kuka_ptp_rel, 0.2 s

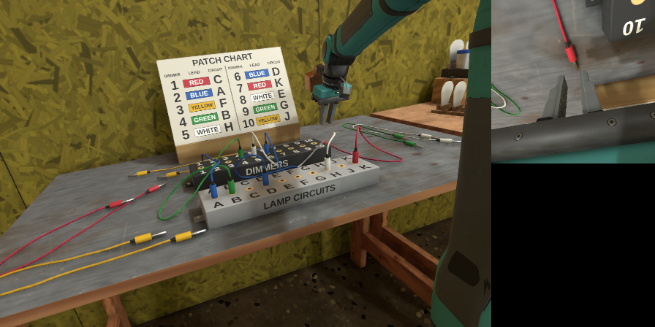R joints 31 0 106 6 57 -22, 624 -320 91, 29 -7 -95, 22 98 0, 18. Camera 4 355 312, 81 -46 -36, -53 -84 -11

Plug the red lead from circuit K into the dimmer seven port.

PTP_REL {A1 0.10, A2 0.07, A3 0.28, A4 0.30, A5 -0.51, A6 -1.12}
